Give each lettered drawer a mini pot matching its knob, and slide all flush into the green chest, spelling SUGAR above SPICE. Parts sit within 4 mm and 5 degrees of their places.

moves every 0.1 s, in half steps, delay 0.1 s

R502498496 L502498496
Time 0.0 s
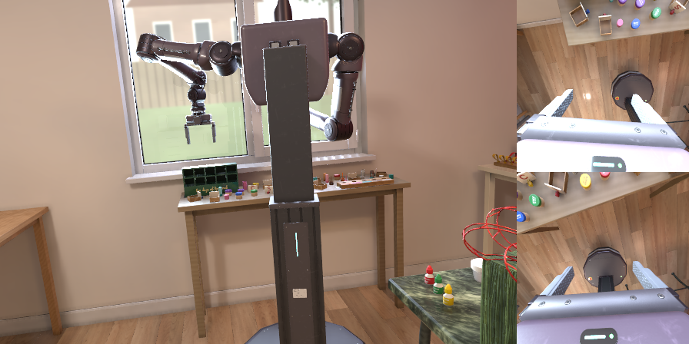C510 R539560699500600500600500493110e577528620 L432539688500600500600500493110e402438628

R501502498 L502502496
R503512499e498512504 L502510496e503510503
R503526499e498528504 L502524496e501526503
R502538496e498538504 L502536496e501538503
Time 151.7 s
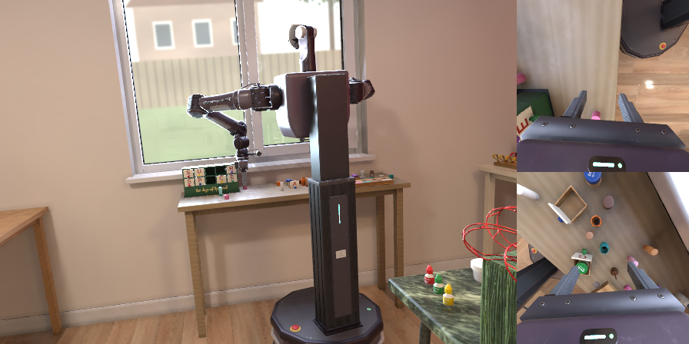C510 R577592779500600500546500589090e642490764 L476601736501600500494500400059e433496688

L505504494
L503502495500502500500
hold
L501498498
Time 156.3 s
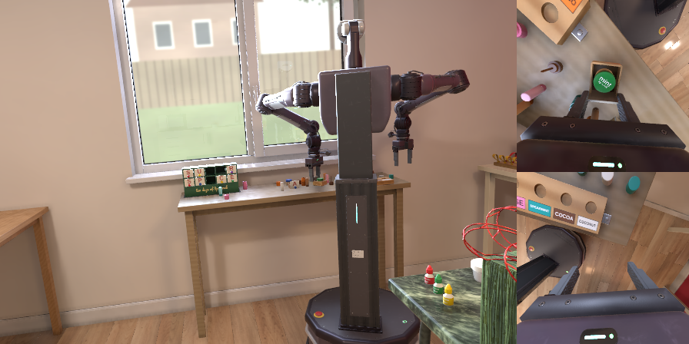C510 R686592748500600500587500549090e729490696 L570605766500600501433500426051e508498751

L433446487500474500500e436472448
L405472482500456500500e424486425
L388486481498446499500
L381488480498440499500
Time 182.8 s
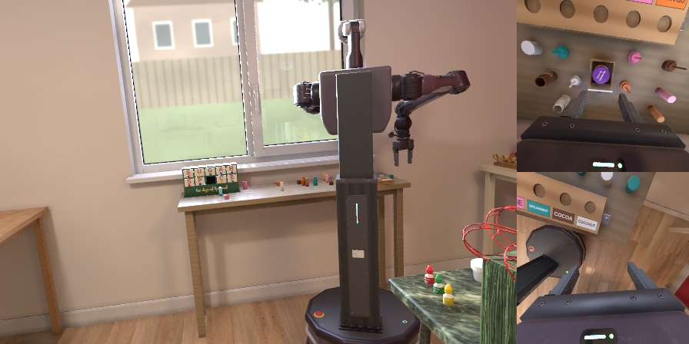C510 R686592748500600500587500549090e729491696 L630604801500600500401500483059e573504763

L500498500
hold
hold
hold
hold
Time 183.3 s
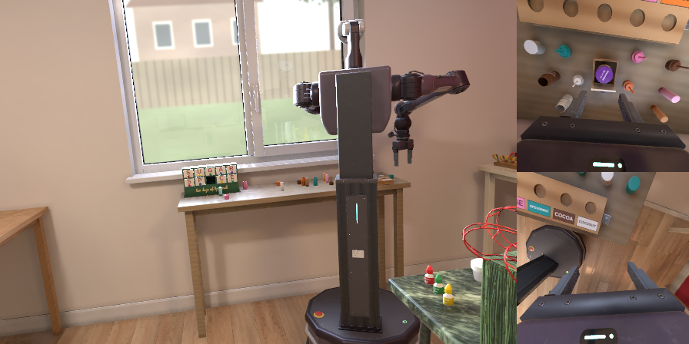C510 R686592748500600500587500549090e729491696 L631604801500600500402500483059e574504763

L495498497
L492498498
hold
hold
hold
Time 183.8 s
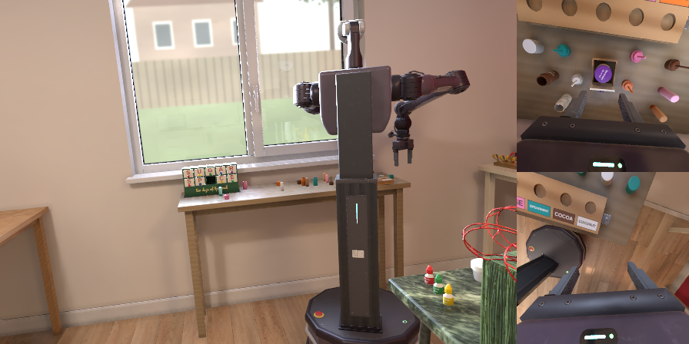C510 R686592748500600500587500549090e729491696 L630604801500600500402500482059e573504763

hold
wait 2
L499520497
L499538497500502500500
L499540497
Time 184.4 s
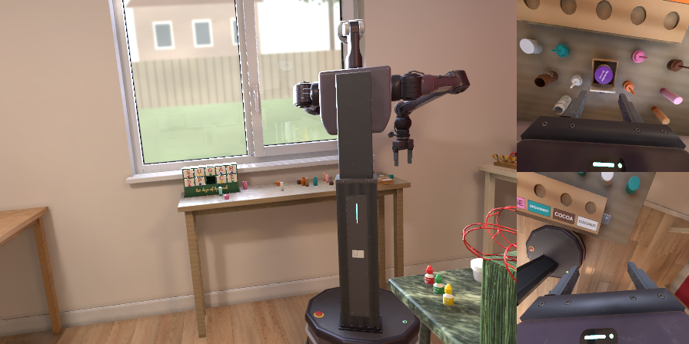C510 R686592748500600500587500549090e729491696 L630608801500600500401500483059e575507762

L499532497
L497522497
L497510497500500500486
L497504497
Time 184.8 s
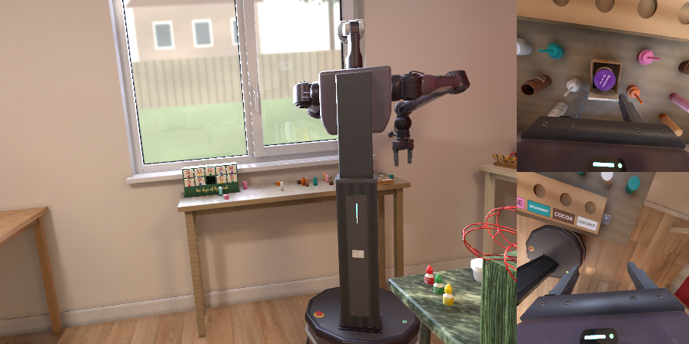C510 R686592748500600500587500549090e729491696 L631614801500600500401500483059e578510760

hold
hold
hold
hold
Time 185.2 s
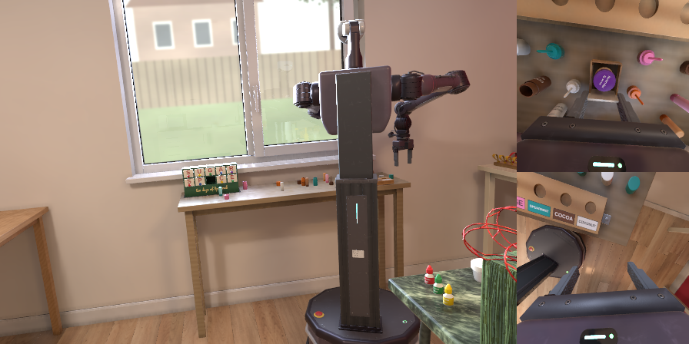C510 R686592748500600500587500549090e729491696 L631614801500600500401500483052e578511760

L496494498
L496474498500500500492
L493452497
L480434491500498500500e462458520
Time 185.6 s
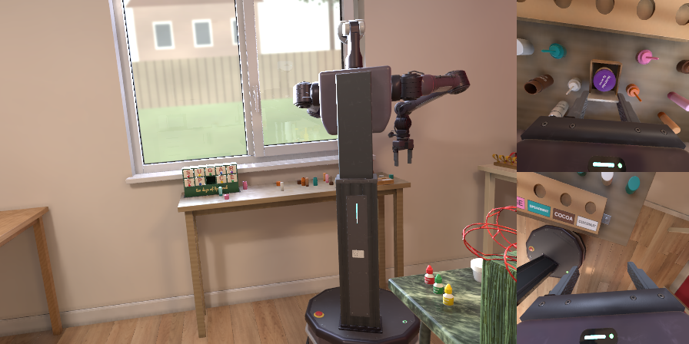C510 R686592748500600500587500549090e729491696 L630609801499600500401500483051e576507762

L463428485498494499500e443452522
L433450478498478499500e416468519
L407480468500464500500
L391496463500454500500
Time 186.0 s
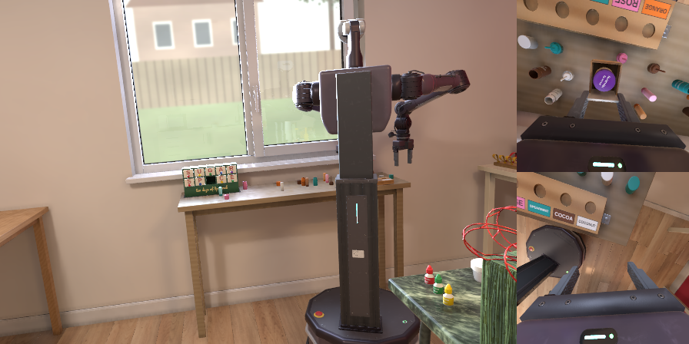C510 R686592748500600500587500549090e729490697 L614598796500600501407500464051e556500766

L387498463498448499500
L385498462498446499500
L386498461500446500500
L386500461499446502500
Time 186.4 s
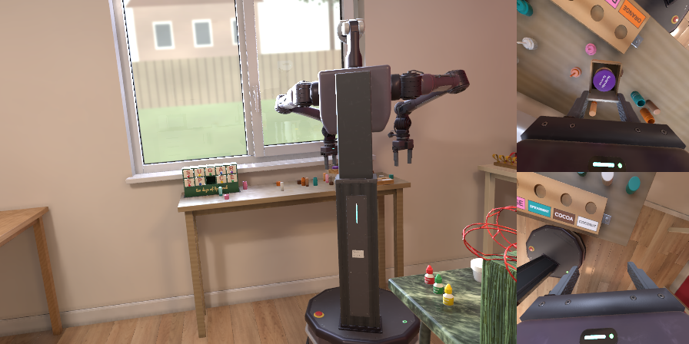C510 R686592748500600500587500549090e729490696 L592598789500600501426501433051e528501762

L386500461499446502500
L388500461500448500500e405492447
L387498463498448499500e411486441
L387498463498446499500
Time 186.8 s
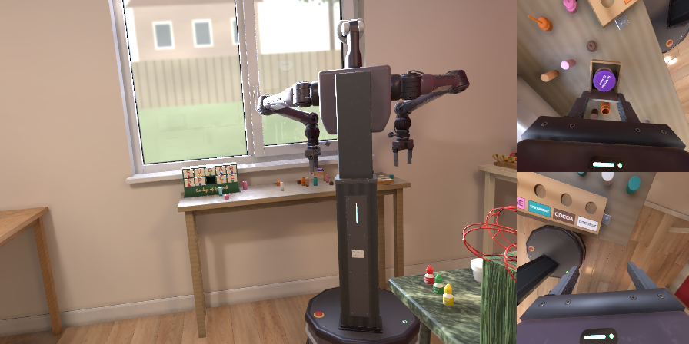C510 R686592748500600500587500549090e729491696 L566598781500600500460500408051e506500749

L386498461500446500500
L386498461500446500500
L388498461499446502500
L387498463499448502500
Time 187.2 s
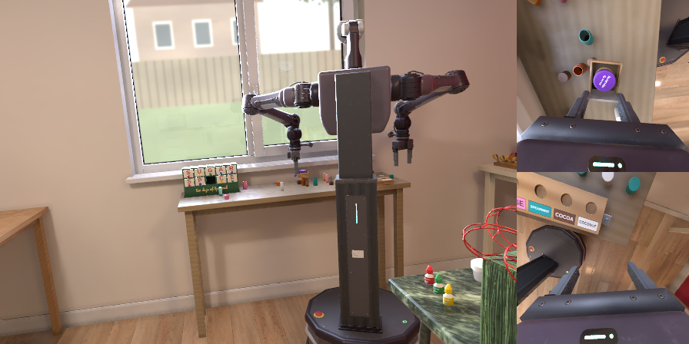C510 R686592748500600500587500549090e729491696 L541598772500600500501500400051e489497730

L387500463500448500500
L390498462500446500500
L390498462500446500500
L388498461500446500500
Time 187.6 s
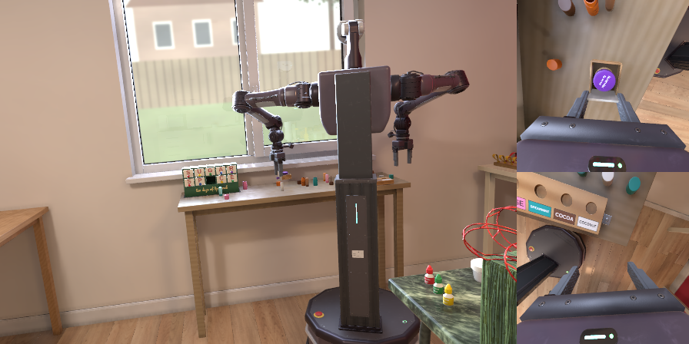C510 R686592748500600500587500549090e729491696 L512598763500600500547500412051e480493709

L388498461500448500500
L388498461499448502500e490490436
L389498464499446502500e496496443
L391498465500446500500
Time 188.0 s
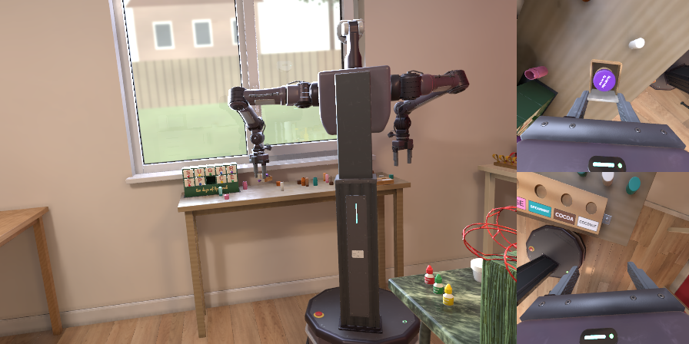C510 R686592748500600500587500549090e728491697 L490598756500600500575500434051e478490694

L387498468502446501500
L385496473501446503500
L386496476499448502500
L385498478500448500500e499510506
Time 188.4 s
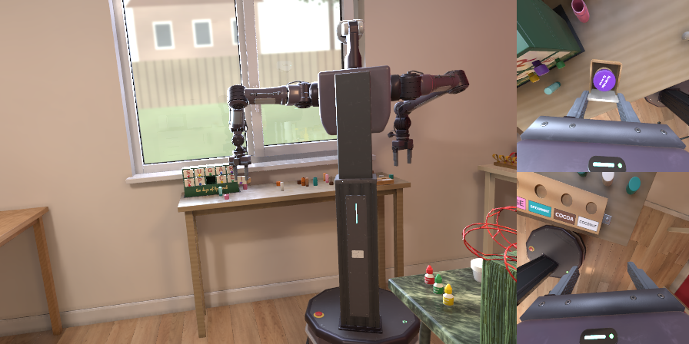C510 R686592748500600500587500549090e728491697 L464598750500600500595500470051e478489689

L385498482500448500500
L384496484501450503500
L390496485501456503500
L411498496499472502500
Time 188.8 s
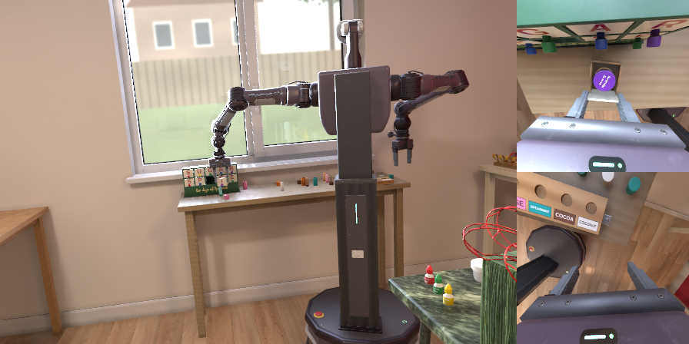C510 R686592748500600500587500549090e729491697 L436598746500600500599500511051e478491695

L436498510499488502500
L465496519
L487496518
L498496510502500501500
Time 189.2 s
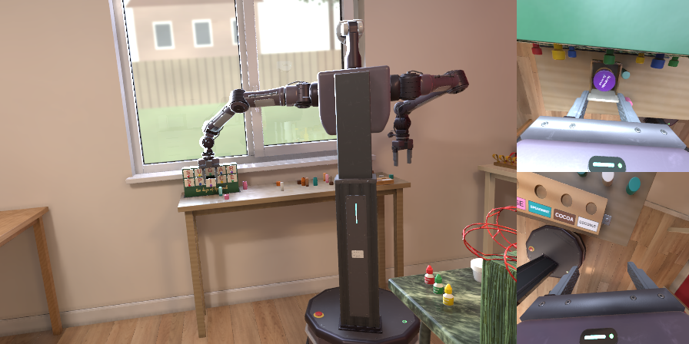C510 R686592748500600500587500549090e729491696 L429598751500600500599500513051e480494706

hold
hold
hold
hold
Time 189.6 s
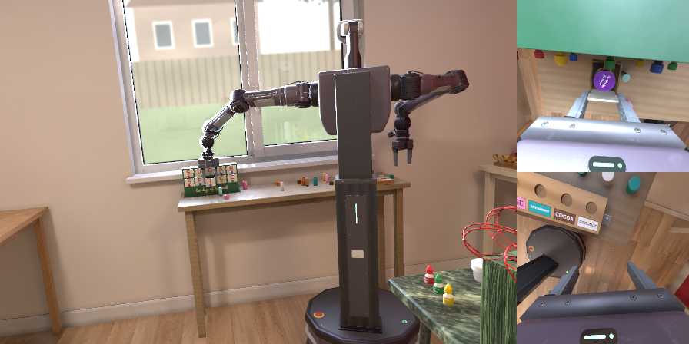C510 R686592748500600500587500549090e729491696 L429598751500600500599500514051e480494706

hold
L503498497
L506498496
hold
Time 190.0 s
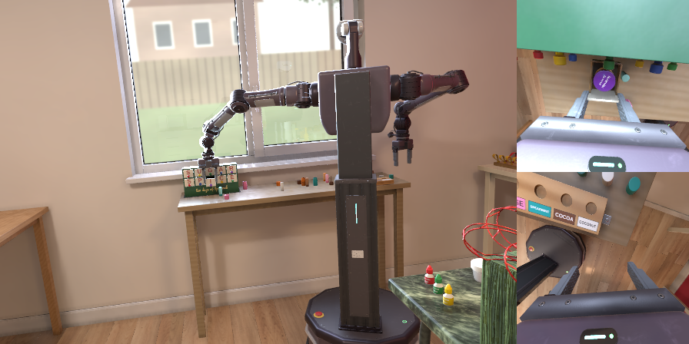C510 R686592748500600500587500549090e729491696 L429598751500600500599500514051e479493705

L503496497
hold
hold
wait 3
L500498504500498500500
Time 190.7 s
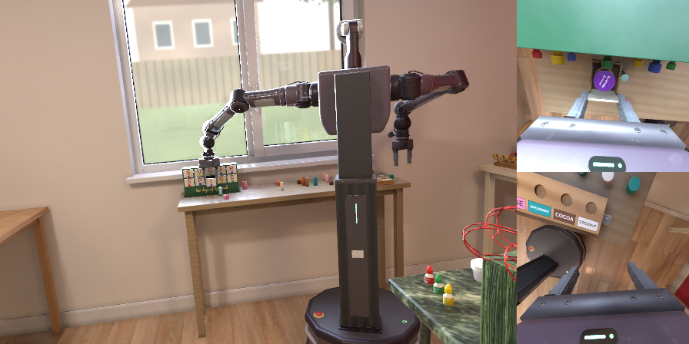C510 R686592748500600500587500549090e729491696 L429598751500600500599500514051e479493705

L500498513
L498500528500498500500
L498500539
L496498547
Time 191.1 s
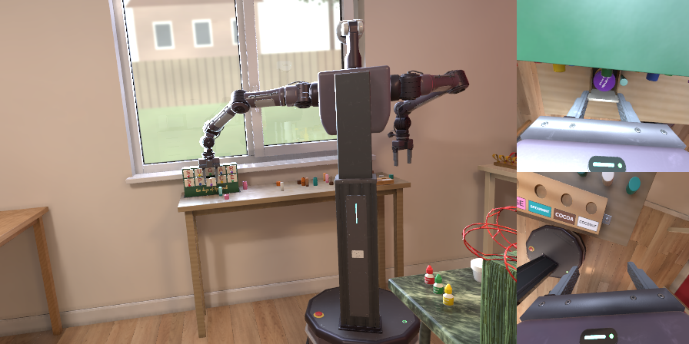C510 R686592748500600500587500549090e729491696 L429598755500600500599500515051e481495713

L494498550
L495500540
L497500525500500500510
L500498509500500500507
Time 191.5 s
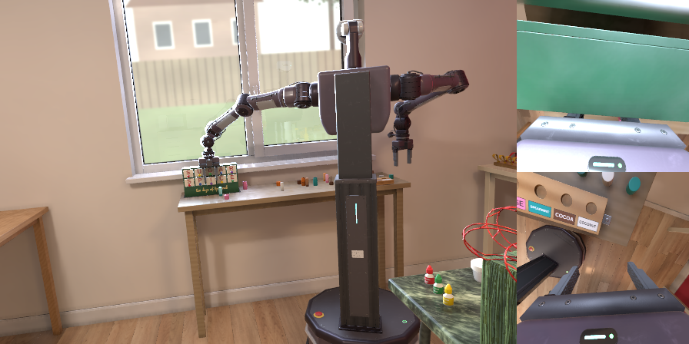C510 R686592748500600500587500550090e729491696 L427599765500600500599500515051e486500725

hold
hold
hold
hold
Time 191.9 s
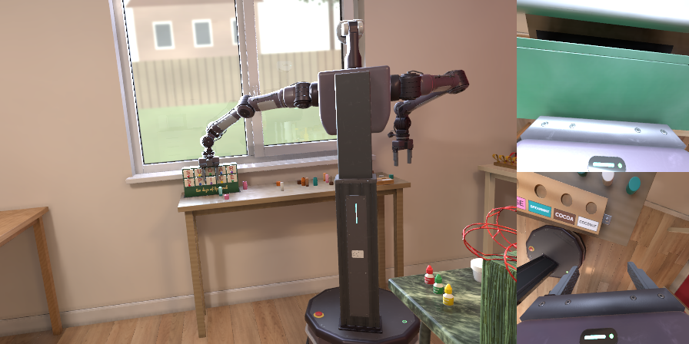C510 R686592748500600500587500549090e729491696 L427599766501600500599500515058e487500725

L503496495502500501500
L504496482508502502500
L504496473512502503500
L504494478510502502500
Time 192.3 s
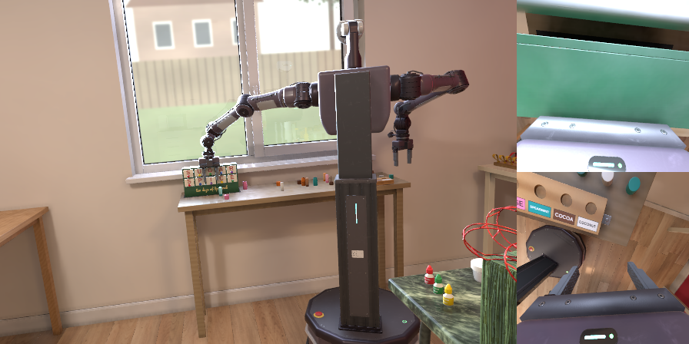C510 R686592748500600500587500549090e729491696 L427599764500600503599500514058e482496716

hold
L503496499503500499500
L503498499
L502498496
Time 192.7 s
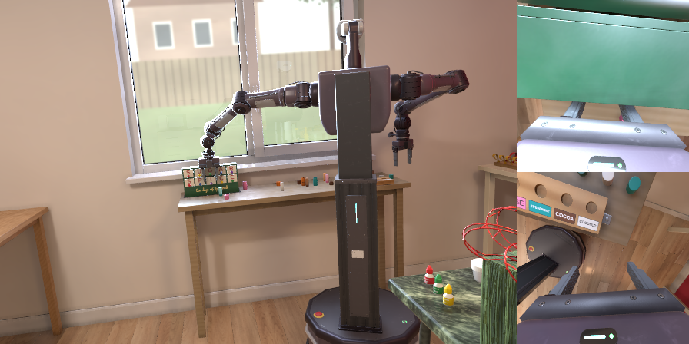C510 R686592748500600500587500549090e729491696 L428598762499600507599500514058e481495713

L502498496500500500482
hold
hold
hold
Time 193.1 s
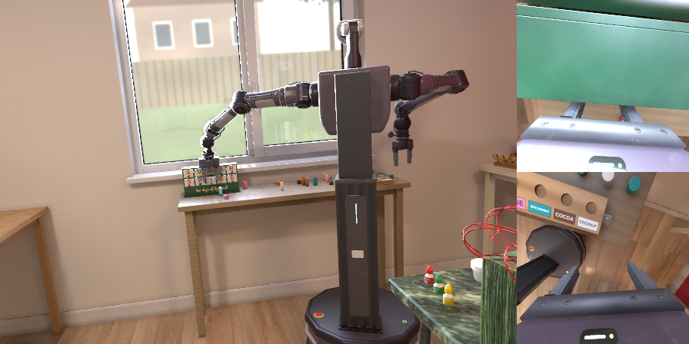C510 R686592748500600500587500549090e729491696 L428598762499600507599500514048e481495713

hold
hold
L501496498
L500496509
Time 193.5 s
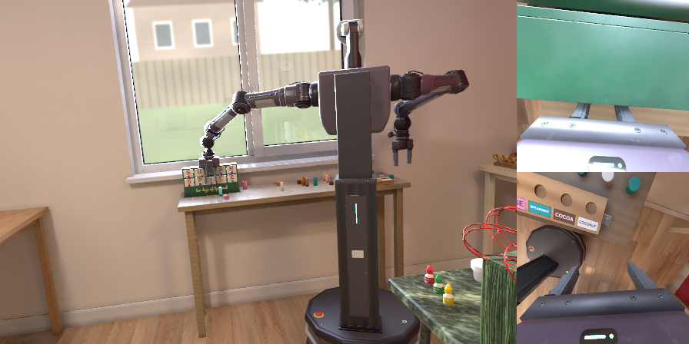C510 R686592748500600500587500549090e729491696 L428598763499600507599500514040e481495713

L499498522
L500498520
L500498513
hold
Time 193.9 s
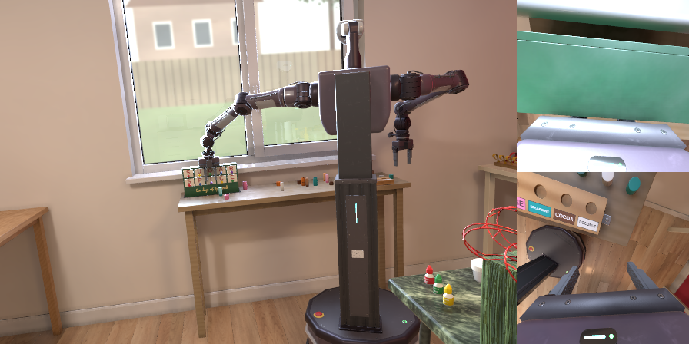C510 R686592748500600500587500549090e729491696 L427598767500600507599499514040e483497718

hold
L503492479
L506486459500500500540
L510474425500500500540
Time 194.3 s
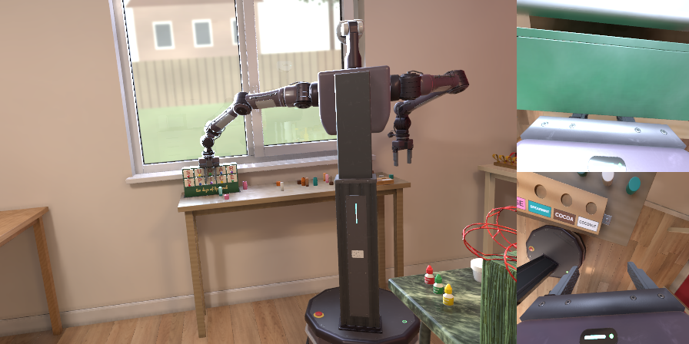C510 R686592748500600500587500550090e729491696 L428597763499600507599500514040e481495713

L516462399498500499540
L515456401496500500540e489478400
L515458421492500498540e496488432
L510472450490500498540
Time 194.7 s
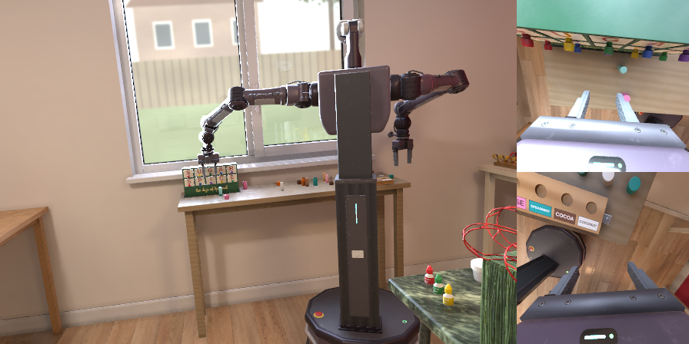C510 R686592747500600501587500549090e729491696 L430589743499600504599500514063e478490691

L506486472492500498527
L503494488
L502496492
hold
